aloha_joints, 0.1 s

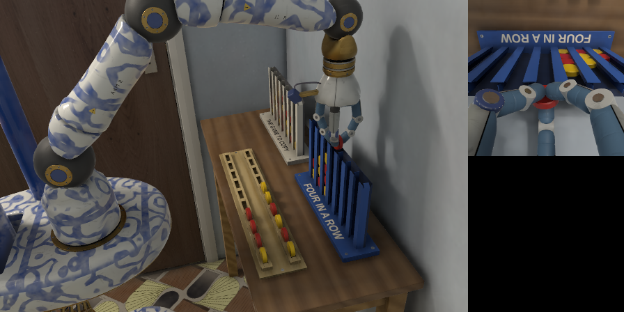R joints 5 35 3 70 -2 74 -62, 606 -29 963, 1 0 -100, 50 87 0, 7, tips 0 -10 145, 9 3 144, -13 8 146. Torso joints 451. Base. Camera 287 -728 1425, 12 83 -54, 98 -20 -9
[0.083, 0.616, 0.049, 1.221, -0.028, 1.300, -1.088, 0.05, 0.000, -0.010, 0.145, 0.009, 0.003, 0.144, -0.013, 0.008, 0.146, 0.451, 0.000, 0.000, 0.000]

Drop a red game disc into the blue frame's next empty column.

[0.083, 0.616, 0.049, 1.222, -0.028, 1.298, -1.087, 0.00, 0.000, -0.006, 0.143, 0.005, 0.004, 0.143, -0.006, 0.003, 0.143, 0.451, 0.000, 0.000, 0.000]
